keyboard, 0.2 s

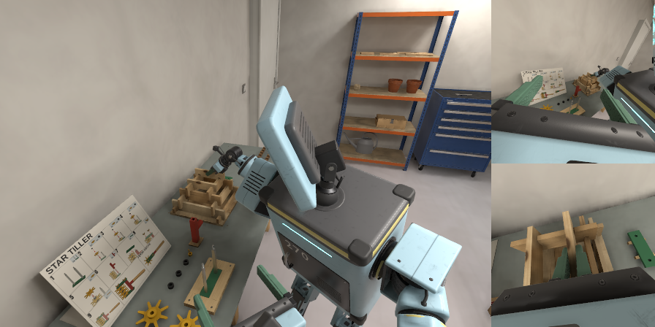R -211 746 1254, -70 67 24, 33 0 94, 12. L -26 401 290, -50 7 86, 87 3 50, 110. Base. Camera 927, -1 48 88, 100 1 0

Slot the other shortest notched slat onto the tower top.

R> f12 x12
